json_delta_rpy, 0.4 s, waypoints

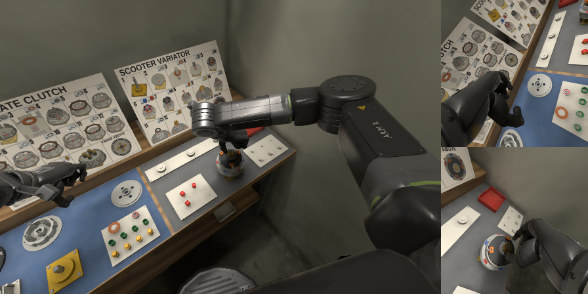R 481 -170 137, 0 0 -100, 35 -94 0, 20, tips 15 22 124, 15 71 126, 6 44 75, -10 40 66, -21 39 59. L 423 301 162, 0 0 -100, -94 33 0, 26, tips 16 -18 106, 16 -75 107, 6 -43 74, -10 -40 66, -22 -39 60. Base. Head -15 50. Camera 67 -18 666, 62 -17 -77, -26 -97 0

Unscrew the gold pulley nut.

{"right": {"position": {"x": 1.2, "y": -0.8, "z": -20.8}, "rotation": {"roll": 0.0, "pitch": 0.0, "yaw": 0.1}, "thumb": {"thumb_x": -0.1, "thumb_y": 0.7, "thumb_z": 0.0}, "index": {"index_x": 0.1, "index_y": 0.4, "index_z": -0.1}, "middle": {"middle_x": -0.1, "middle_y": 0.0, "middle_z": 0.3}, "ring": {"ring_x": -0.2, "ring_y": -0.1, "ring_z": -0.4}, "little": {"little_x": 0.4, "little_y": -0.5, "little_z": -0.1}}, "left": {"position": {"x": 0.2, "y": -0.2, "z": 0.0}, "thumb": {"thumb_x": -0.1, "thumb_y": 0.2, "thumb_z": 0.0}, "index": {"index_x": -0.1, "index_y": 0.0, "index_z": -0.1}, "middle": {"middle_x": 0.0, "middle_y": 0.0, "middle_z": 0.3}, "ring": {"ring_x": 0.0, "ring_y": 0.0, "ring_z": 0.1}, "little": {"little_x": 0.5, "little_y": 0.3, "little_z": -0.7}}, "base": {"forward": -0.1, "left": -0.1, "turn_left": 0.0}, "head": {"pan": 0.0, "tilt": -0.1}}
